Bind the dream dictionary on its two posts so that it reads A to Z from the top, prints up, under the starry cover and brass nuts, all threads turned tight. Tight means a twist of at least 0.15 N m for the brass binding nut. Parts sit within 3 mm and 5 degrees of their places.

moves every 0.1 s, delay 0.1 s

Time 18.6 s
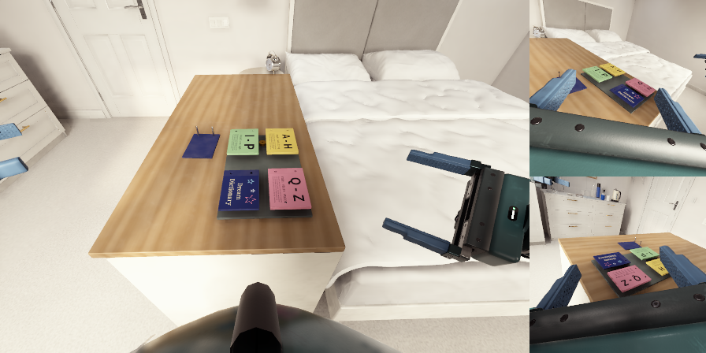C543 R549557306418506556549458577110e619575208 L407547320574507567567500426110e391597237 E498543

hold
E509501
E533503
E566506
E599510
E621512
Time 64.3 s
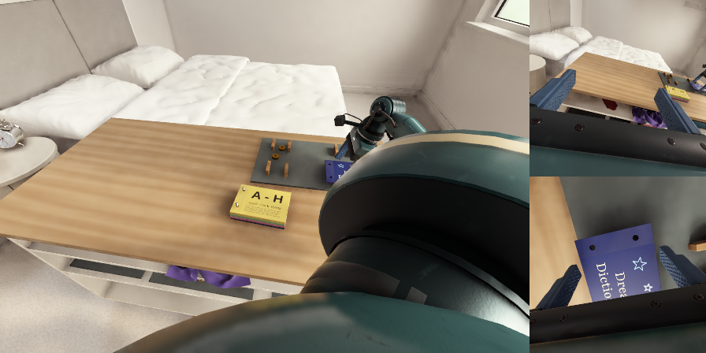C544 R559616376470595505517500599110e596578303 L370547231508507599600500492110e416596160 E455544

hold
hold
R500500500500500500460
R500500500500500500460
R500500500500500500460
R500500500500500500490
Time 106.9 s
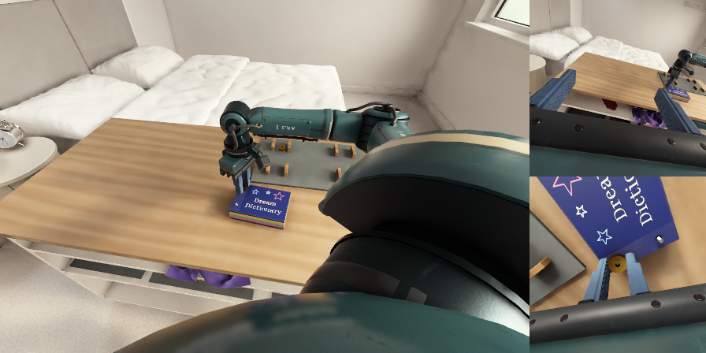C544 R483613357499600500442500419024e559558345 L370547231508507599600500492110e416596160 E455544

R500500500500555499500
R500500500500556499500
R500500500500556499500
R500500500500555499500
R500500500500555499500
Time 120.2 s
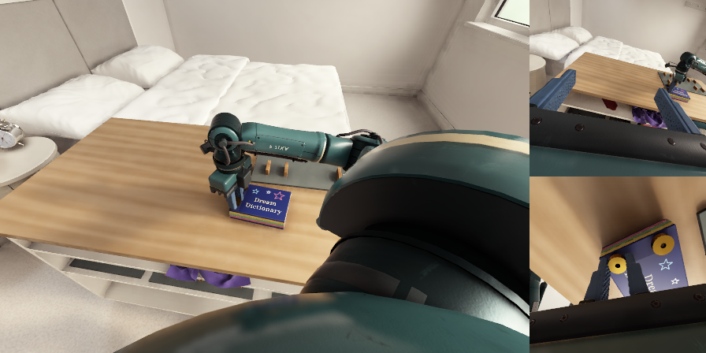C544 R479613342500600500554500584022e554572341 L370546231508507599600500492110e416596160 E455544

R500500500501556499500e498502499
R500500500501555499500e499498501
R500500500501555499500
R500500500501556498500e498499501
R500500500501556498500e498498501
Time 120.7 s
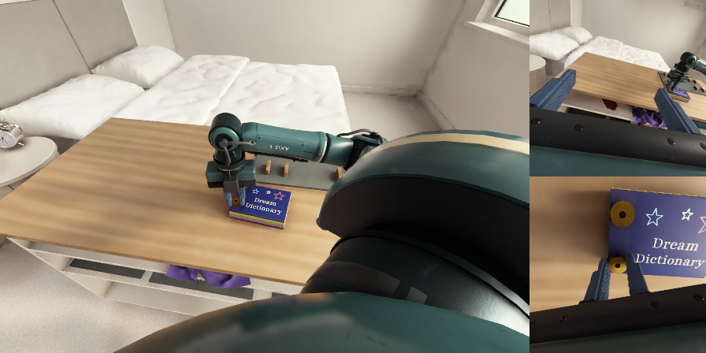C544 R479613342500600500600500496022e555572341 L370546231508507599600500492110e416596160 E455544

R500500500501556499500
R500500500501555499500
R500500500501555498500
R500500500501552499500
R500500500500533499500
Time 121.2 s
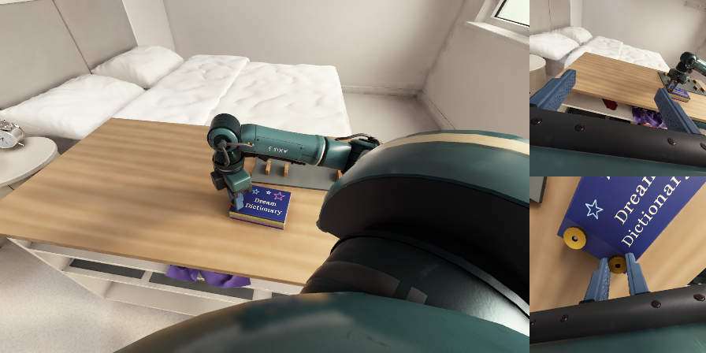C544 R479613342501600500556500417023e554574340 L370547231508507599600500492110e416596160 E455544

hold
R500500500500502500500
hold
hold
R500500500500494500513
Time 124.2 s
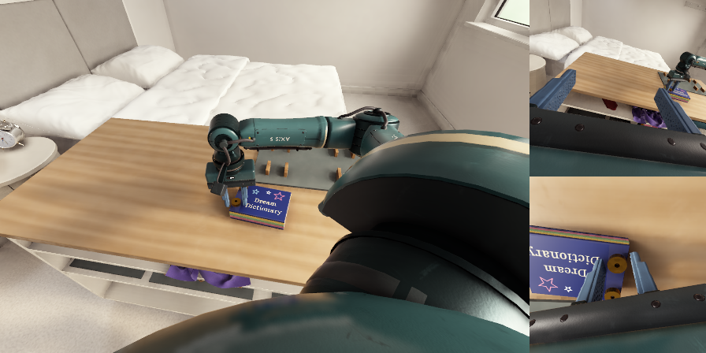C544 R479613342501600500402501479035e555561345 L370547231508507599600500492110e416596160 E455544

R500500500499446501500
R500499500499446501500e500493502
R500500500499446501500
R500500500500449501500
R500500500500468500500
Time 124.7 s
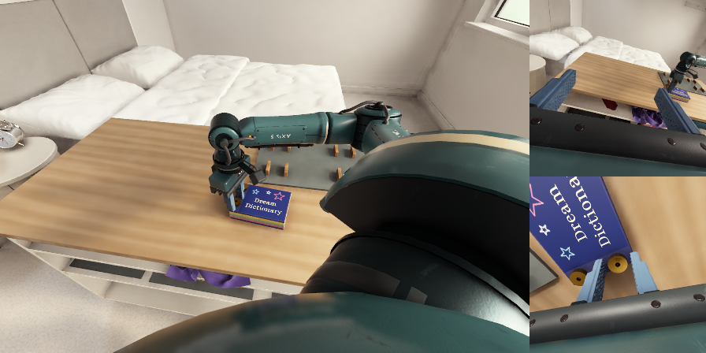C544 R479613342500600500467500406035e556558346 L370547231508507599600500492110e416596160 E455544

R500499500500489500500
R500500500500498500500
hold
hold
R500500499
R501500499500500500465
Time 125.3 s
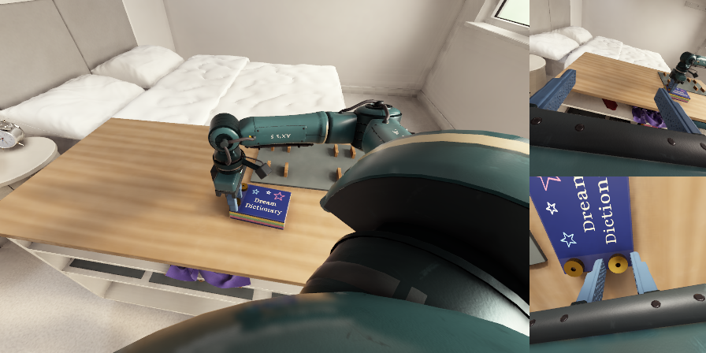C544 R479613342501600500485500401035e555557346 L370547231508507599600500492110e416596160 E455544

hold
hold
hold
R500500500500504500500
R500500500500524500500
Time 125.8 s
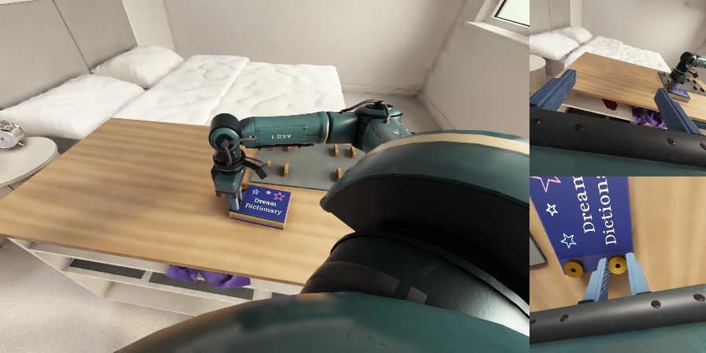C544 R480613342501600500485500401024e556557346 L370547231508507599600500492110e416596160 E455544

R500500500500544499500
R500500500501553499500
R500500500501555499500
R500500500501556499500
R500500500501556499500
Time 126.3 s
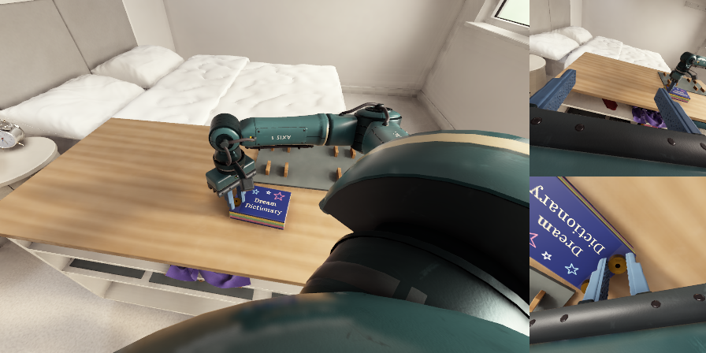C544 R480613342500600500422500438024e556559345 L370547231508507599600500492110e416596160 E455544

R500500500501556499500
R500500500501556499500
R501500500501555499500
R501500500501555498500
R501500500501556498500
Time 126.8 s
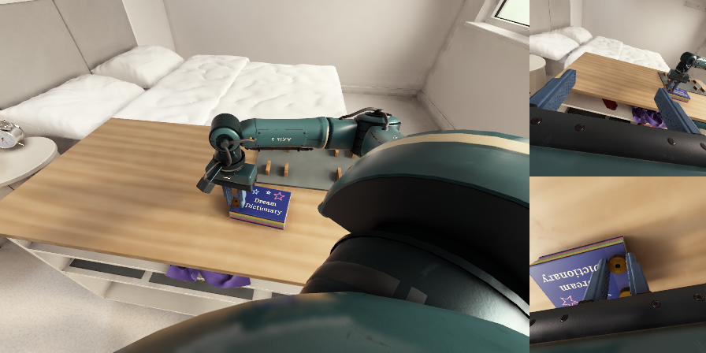C544 R479613342500600500407500536024e556561344 L370547231508507599600500492110e416596160 E455544

R500500500501556499500
R500500500501556499500
R501500500500555499500
R501500500500555499500
R500500500501556499500
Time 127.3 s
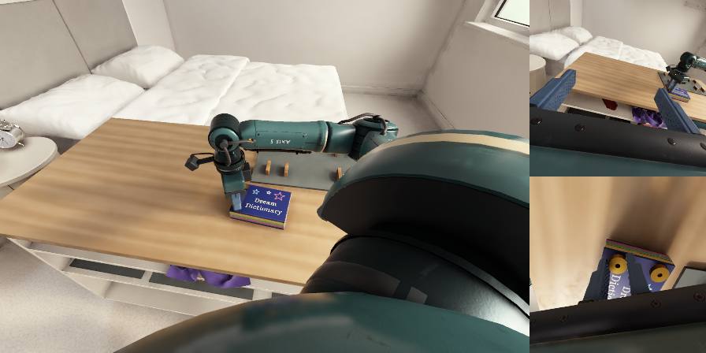C544 R480613342500600500485500599024e556564344 L370547231508507599600500492110e416596160 E455544

R500500500501556499500
R500500500501555499500
R500500500501555499500
R500500500501556499500
R500500500501556499500
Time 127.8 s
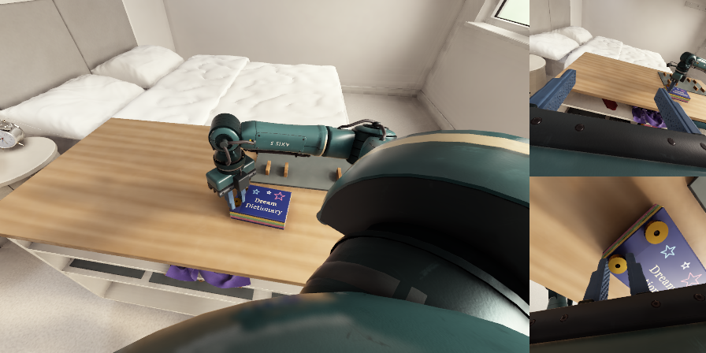C544 R480613342500600500577500563024e555567342 L370547231508507599600500492110e416596160 E455544

R500500499501556499500
R500500499501555499500
R500501499501555498500
R500501500501556498500
R500501500501556499500
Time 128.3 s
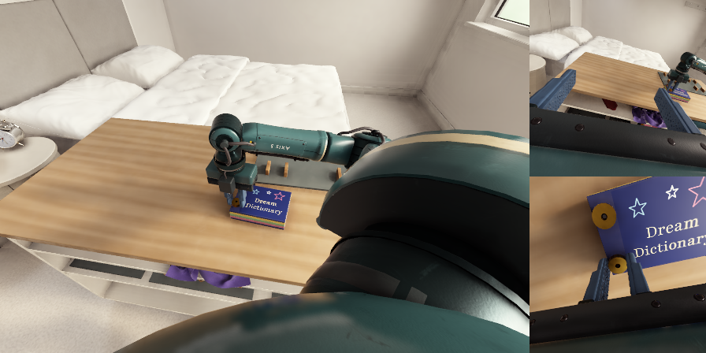C544 R480613342500600500594500465024e555571341 L370547231508507599600500492110e416596160 E455544

R500501500501555499500
R499501500500552499500
R499501500500533499500
R500501500500512500500
hold
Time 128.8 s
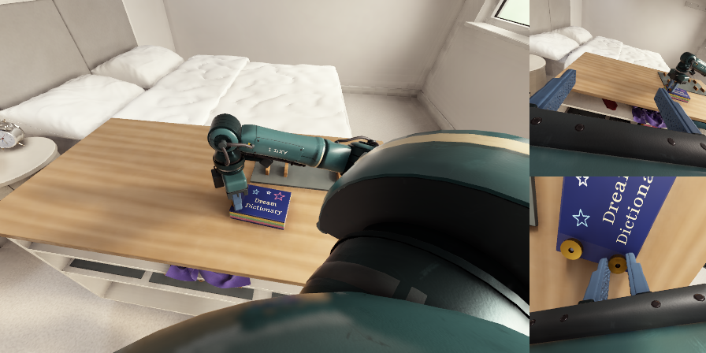C544 R480613342501600500530500405024e553575339 L370547231508507599600500492110e416596160 E455544

hold
R500501500500494500511
R500500500500485500500
R500500500499468500500
R500500500499453501500
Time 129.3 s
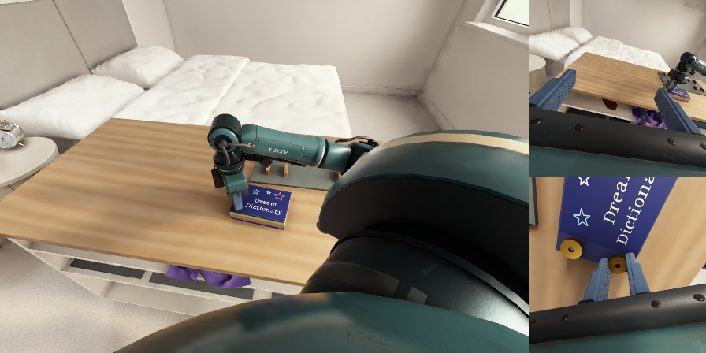C544 R480613342501600500538500407024e554575339 L370547231508507599600500492110e416596160 E455544

R500500500499447501500
R500500500499446500500
R500500500499446500500
R500500500499445501500
R500500500499445501500
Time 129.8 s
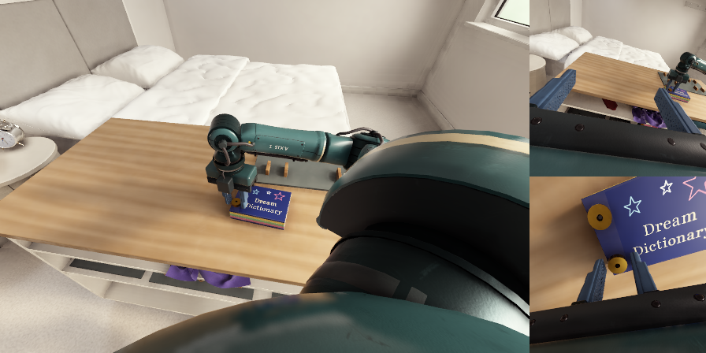C544 R480613342501600500597499477035e554570341 L370547231508507599600500492110e416596160 E455544

R500500500499446501500
R500500500499446501500
R500500501499446501500
R500500500499445501500
R500500500499445501500
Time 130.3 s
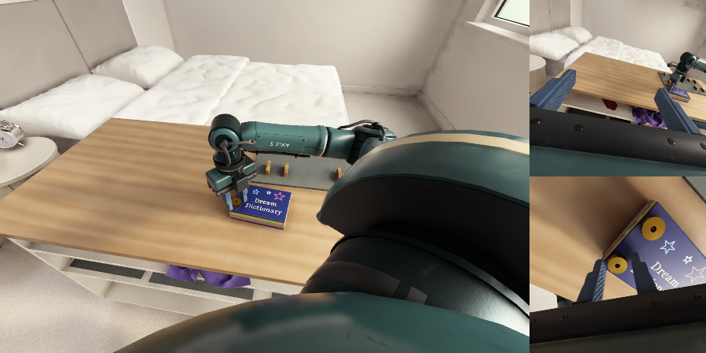C544 R480613342501600500570500571035e555567343 L370547231508507599600500492110e416596160 E455544

R500500500499446501500
R500500500499446501500
R500499500499445501500
R500500500499445501500
R499500500500446501500
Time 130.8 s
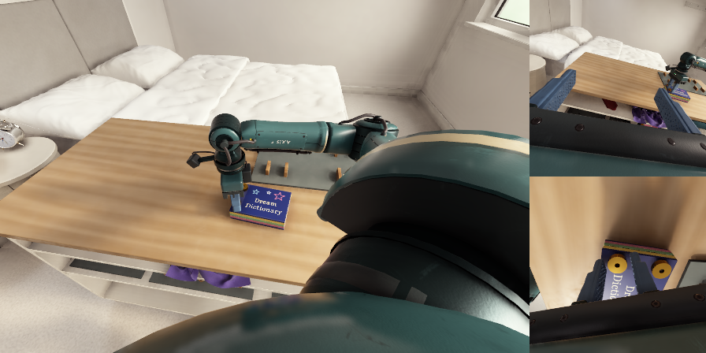C544 R480613342501600500475500597035e556564344 L370547231508507599600500492110e416596160 E455544

R499500500500446501500
R500500500499445500500
R500500500499445500500e500492503
R500500500499446501500
R500499500499446501500
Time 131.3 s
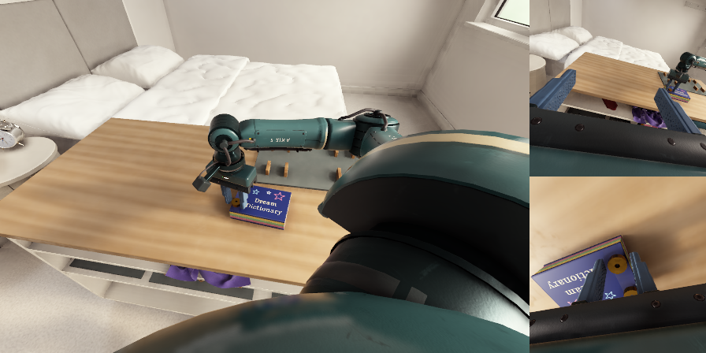C544 R480613342501600500404501529035e555561345 L370547231508507599600500492110e416596160 E455544

R500500500499445501500
R500500500499446501500
R500500500499446500500
R500500500500445500500
R500500500500445501500
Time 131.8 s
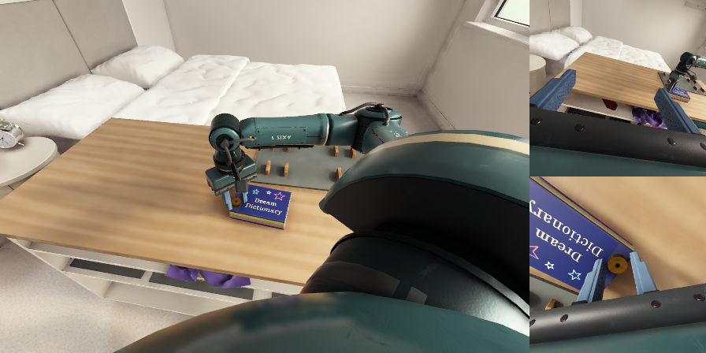C544 R480613342501600500425500434035e556559345 L370546231508507599600500492110e416596160 E455544

R500500500499449501500
R500500500499468500500
R500500500500489500500
R500500500
hold
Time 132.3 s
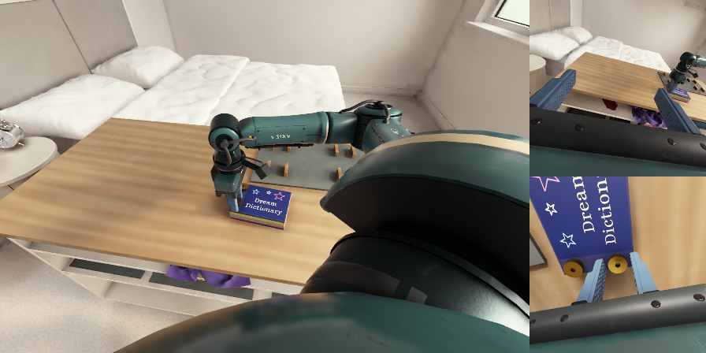C544 R480613342501600500485500401035e556557346 L370547231508507599600500492110e416596160 E455544

hold
hold
R501500499500500500465
hold
R500500500
hold
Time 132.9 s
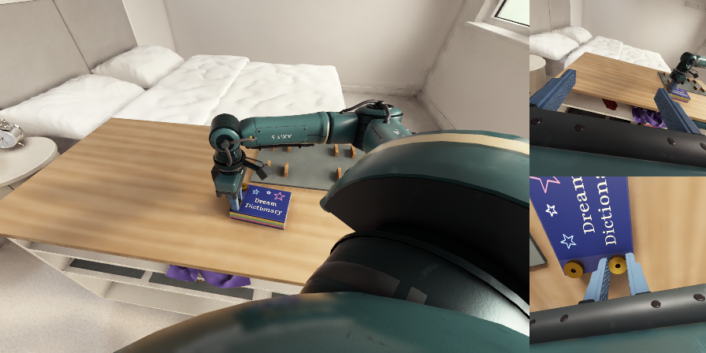C544 R480613342501600500485500401023e556557346 L370547231508507599600500492110e416596160 E455544

R500500500500504500500
R500500500500523500500
R500500500500544499500
R500500500501554499500
R500500500501555499500
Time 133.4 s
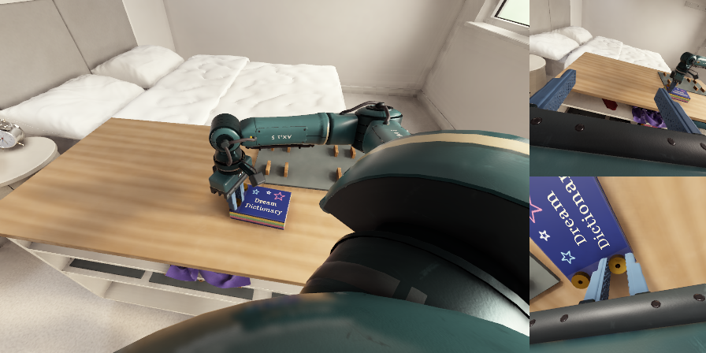C544 R480613342500600500444500417022e556558345 L370546231508507599600500492110e416596160 E455544

R500500501501555499500
R500500501501556499500
R500500501501556499500
R500500500501555498500
R501500500501555498500
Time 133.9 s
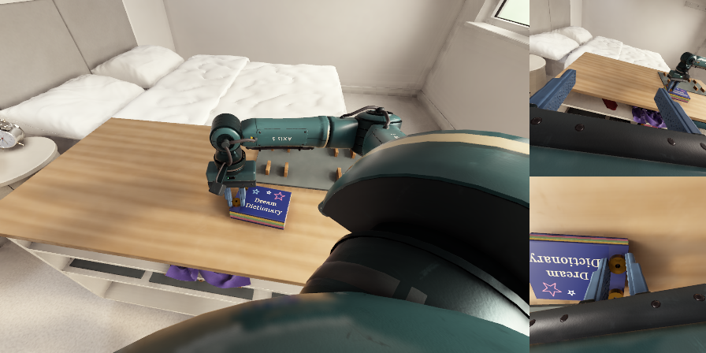C544 R480613342500600500400500506022e556560345 L370547231508507599600500492110e416596160 E455544

R501500500501556498500
R501500500501556498500
R501500500501556499500
R501500500501555499500
R500500500501555499500
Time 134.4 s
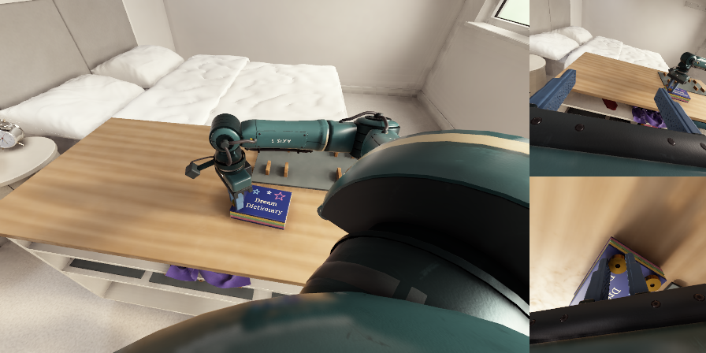C544 R480613342500600500455500589022e556563344 L370547231508507599600500492110e416596160 E455544

R500500499501556499500
R500500499501556499500
R500500499501555499500
R500500500501556499500e499503499
R500500500501556499500
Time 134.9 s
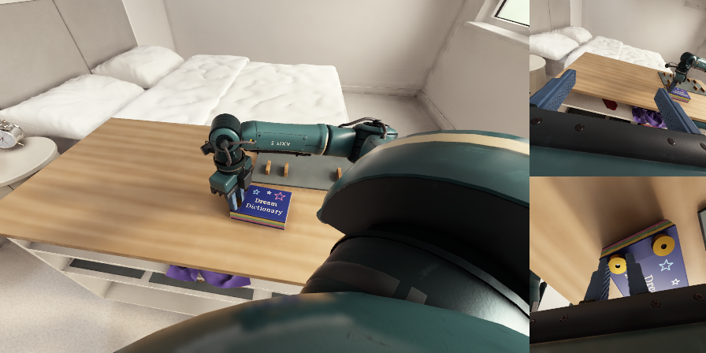C544 R480613342500600500554500584022e556566343 L370547231508507599600500492110e416596160 E455544

R500500500501555499500
R500500500501555499500
R500500500501556498500
R500500500501556498500
R500501500501556499500
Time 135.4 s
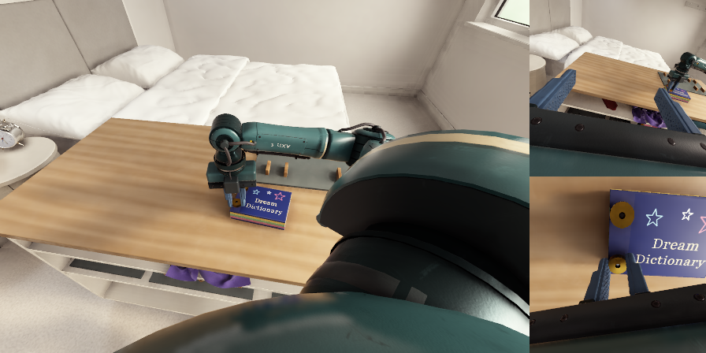C544 R480613342500600500600500495023e555569342 L370547231508507599600500492110e416596160 E455544

R500501500501555499500
R500501500501555498500
R500501500501556498500
R500501500501552499500
R500501500500532499500
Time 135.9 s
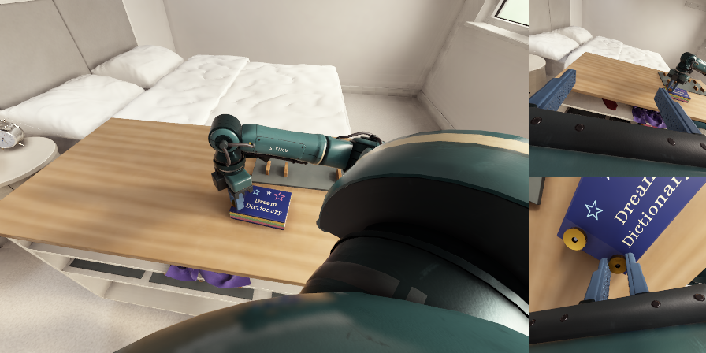C544 R480613342500600500547500412022e554573340 L370547231508507599600500492110e416596160 E455544

R500501500500512500500
hold
hold
R500501500500494500513
R500501500500485500500
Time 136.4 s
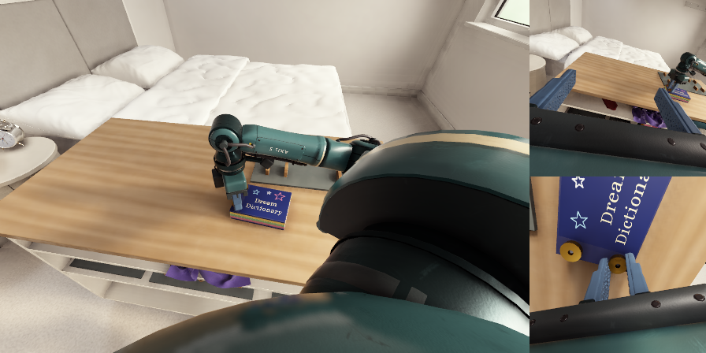C544 R480613342500600500529500404022e554574339 L370547231508507599600500492110e416596160 E455544

R500500500500468500500
R500499500499454501500
R500500500499447501500
R500500500499446501500
R499500500499445501500
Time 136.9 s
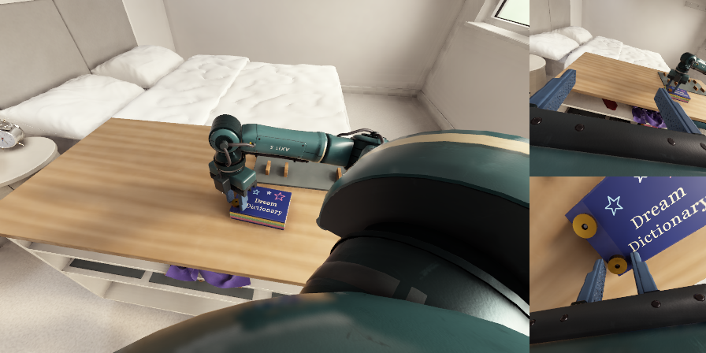C544 R480614342501600500586500449035e555571341 L370547231508507599600500492110e416596160 E455544

R499500501499445501500
R501500500499446500500
R501499500499446501500
R500500500499446501500
R499500500499445501500
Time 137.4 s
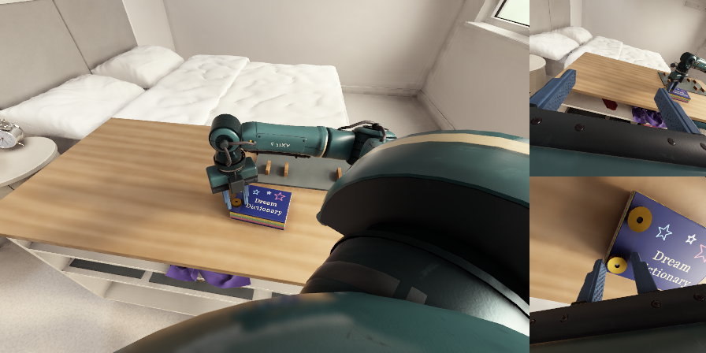C544 R480613342500600500588500547035e555568342 L370547231508507599600500492110e416596160 E455544

R500500500499445501500
R500500500499446501500
R500500500500446501500
R500500500500445501500
R500500500499445501500
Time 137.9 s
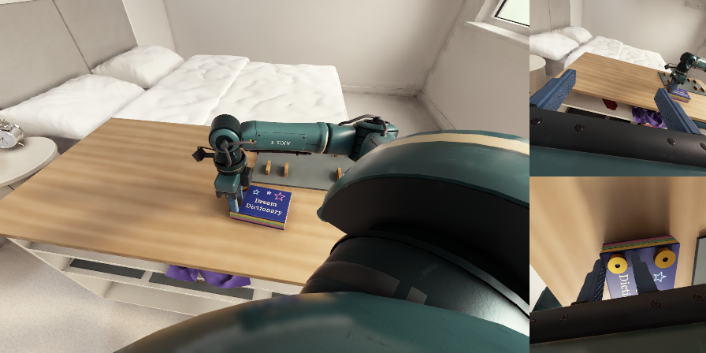C544 R480613342501600501506499600035e556565343 L370547231508507599600500492110e416596160 E455544

R500500500499446501500
R500499500499446501500
R500500500499445500500
R500500500499445500500
R500500500499446501500
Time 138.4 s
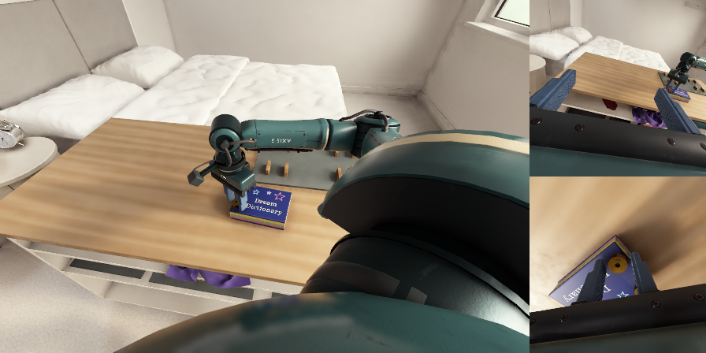C544 R480613342501600500418501557035e556562344 L370547231508507599600500492110e416596160 E455544

R500500500499446501500
R500500500499446501500
R499500500499445501500
R500500500499445501500e499493502
R500500500500446501500
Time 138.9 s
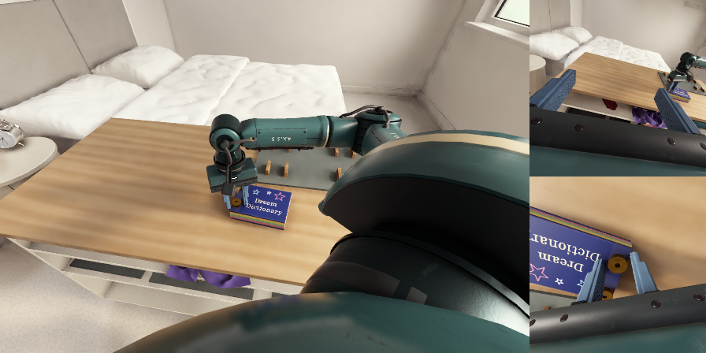C544 R480614342500600500409500459035e556560345 L370547231508507599600500492110e416596160 E455544

R500500500500446501500
R500500500499445500500
R500500500499449500500
R500500500500468500500
hold
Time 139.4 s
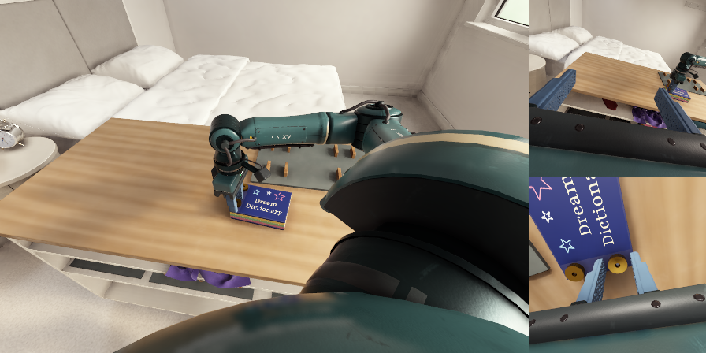C544 R480614342501600500481500402035e556557346 L370547231508507599600500492110e416596160 E455544

R500500500500498500500
hold
hold
R500500500500501500465
hold
hold
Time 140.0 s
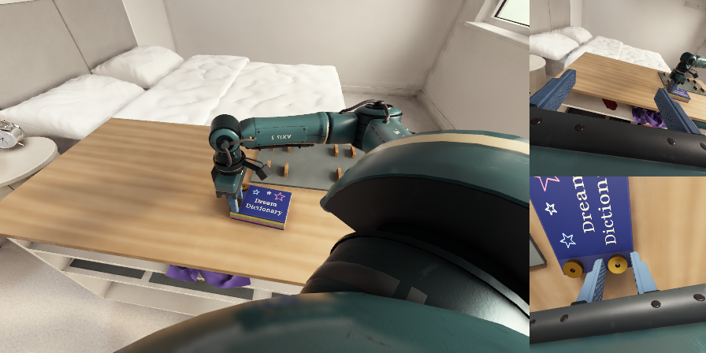C544 R480614342501600500485500401035e556557346 L370547231508507599600500492110e416596160 E455544

hold
hold
hold
R500500500500504500500
R500500500500523500500
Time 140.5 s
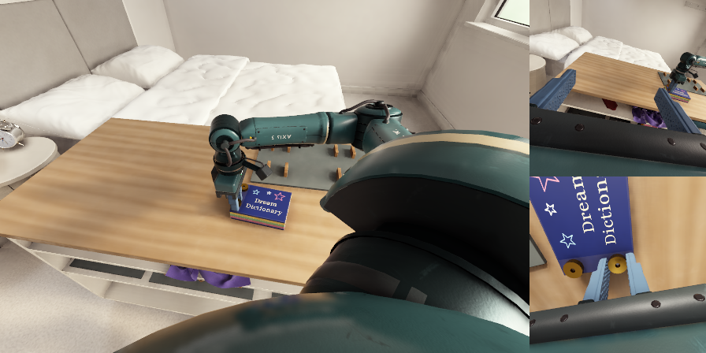C544 R480614342501600500484500401024e556557346 L370547231508507599600500492110e416596160 E455544

R500500500501543500500
R500500500501553499500
R500500500501555499500
R500500500501556499500
R500500500501556499500
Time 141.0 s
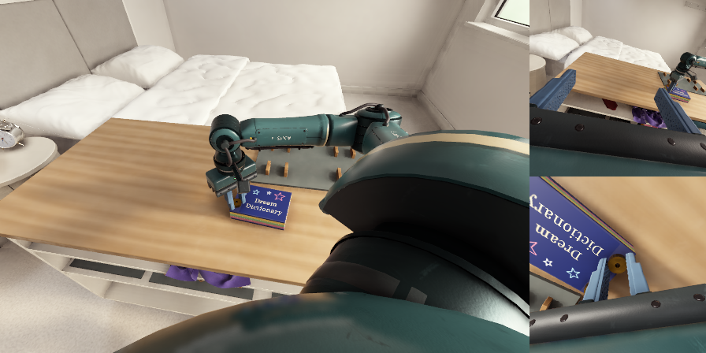C544 R480614342500600500416500446024e556559345 L370547231508507599600500492110e416596160 E455544

R500500500501556499500
R500500500501556499500
R500500500501555499500
R500500500501555499500
R500500500501556499500
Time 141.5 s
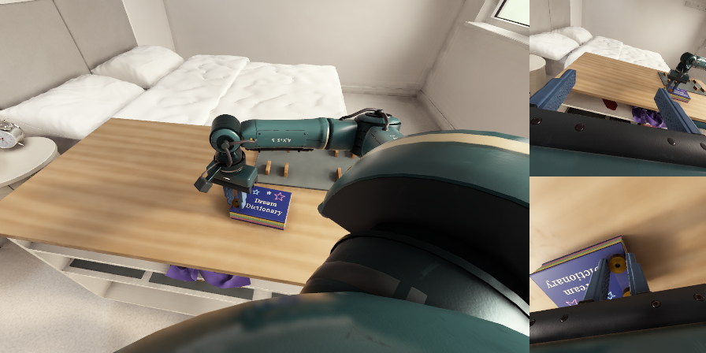C544 R480614342500600500411500546024e556561344 L370547231508507599600500492110e416596160 E455544

R500500500501556499500
R500500500500556499500
R500500500500555499500
R500500500501555499500
R500500500501556499500
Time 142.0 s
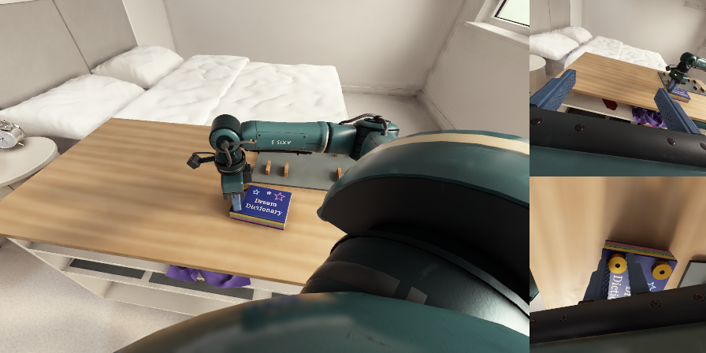C544 R480614342500600500495500600024e556564343 L370547231508507599600500492110e416596160 E455544

R500500500501556499500
R500500500501555499500
R500500500501556499500
R500500500501556499500e500503499
R500500500501555499500
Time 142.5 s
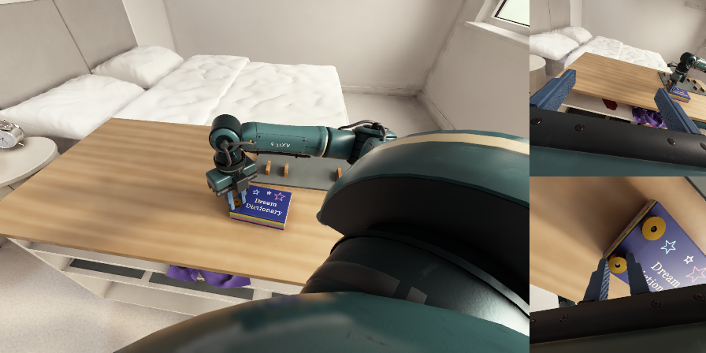C544 R480614342500600500584500554024e555567342 L370547231508507599600500492110e416596160 E455544

R500500500501555499500
R500500500501556498500
R501500500501556498500
R501501500501555499500
R501501500501555499500
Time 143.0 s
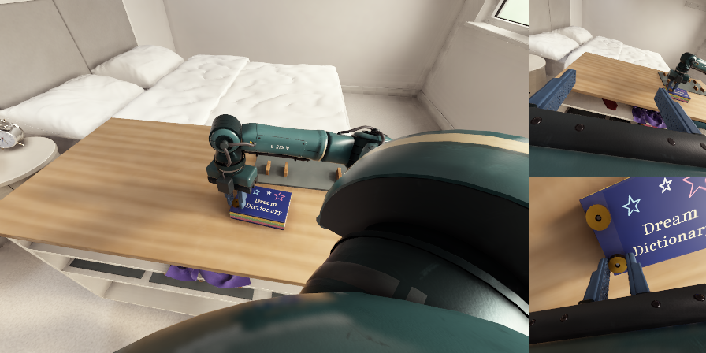C544 R480614342500600500589500455024e555570341 L370547231508507599600500492110e416596160 E455544

R500501500501556498500
R500501500501552498500
R500501500500532499500
R501500500500512500500
hold
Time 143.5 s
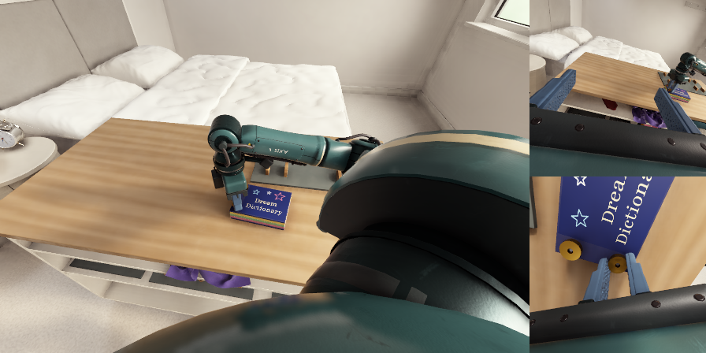C544 R480614342501600500529500404024e554574340 L370547231508507599600500492110e416596160 E455544

hold
R500501500500500500511
hold
hold
hold
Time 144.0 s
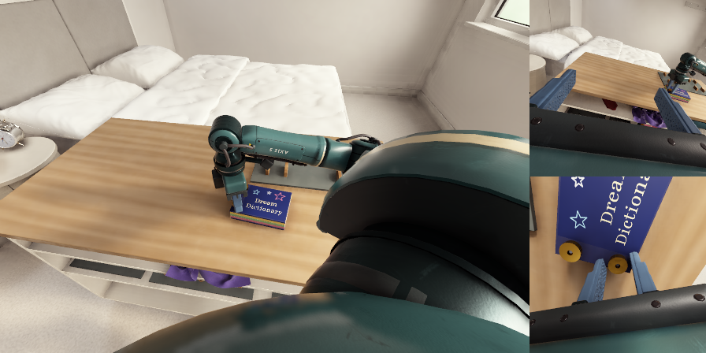C544 R480614342501600500529500404034e554574339 L370547231508507599600500492110e416596160 E455544

R500498500
R500494500
R500488500
R499483500
R499480500
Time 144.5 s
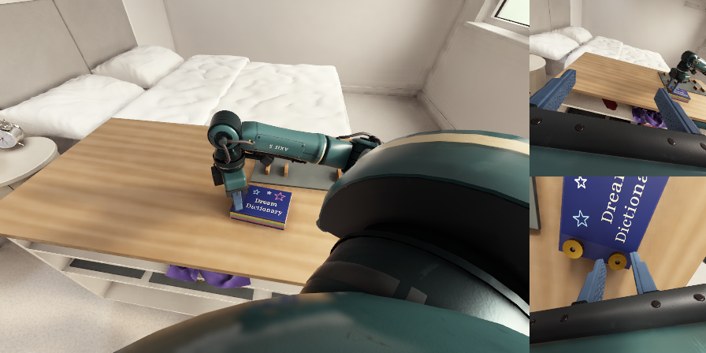C544 R480610342501600500529500404035e554573340 L370547231508507599600500492110e416596160 E455544

R499483500
R500488500e498493504
R500493500e500494503
hold
hold
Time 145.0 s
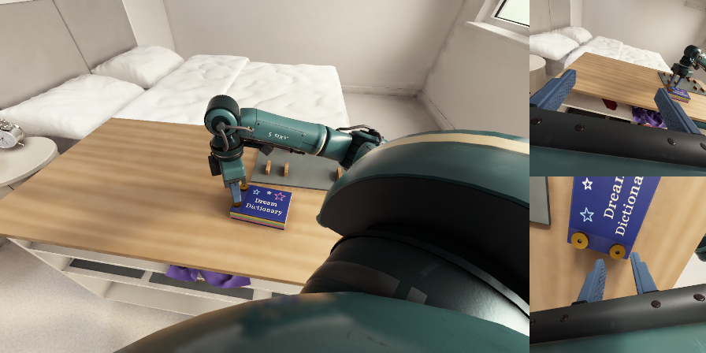C544 R480603342501600501529500404035e553570342 L370547231508507599600500492110e416596160 E455544

hold
B500500497
B500500490
B500500479
B500500467
B500500455
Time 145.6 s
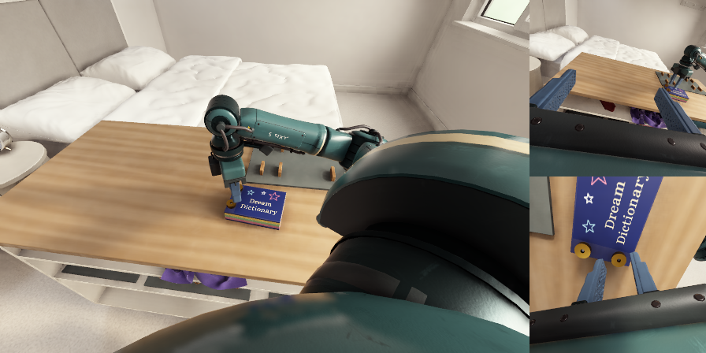C544 R480604342501600500529500404035e551570342 L370547231508507599600500492110e417596159 E455544

B500500446
B500500439
B500500432
B500500427
B500500423
